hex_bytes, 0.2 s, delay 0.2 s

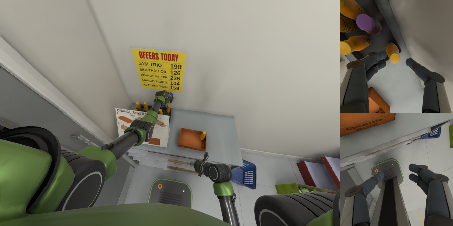R 193 787 130, 17 98 12, 91 -11 -40, 53, tips 0 -36 145, 12 34 147, -12 34 147. L -8 818 679, 3 99 17, 63 -15 76, 42, tips 0 30 146, 12 -29 146, -12 -30 146. Base. Camera 948, 0 82 58, 100 0 0

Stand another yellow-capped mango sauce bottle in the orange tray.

8008008008008008009328008008008008008008008008008017FD806800800800C6F8007D980080082080080081E800800800800
